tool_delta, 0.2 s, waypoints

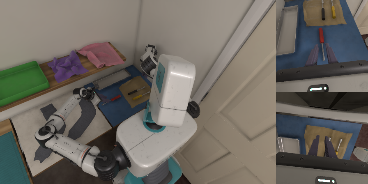R 168 923 928, 0 100 0, 59 0 -81, 21. L -115 966 696, 53 74 41, 62 0 -79, 28. Base. Camera 1020, 9 77 63, 99 -12 0

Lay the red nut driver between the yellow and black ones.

R500500500500500500500 L498500505500500500500 B500500500
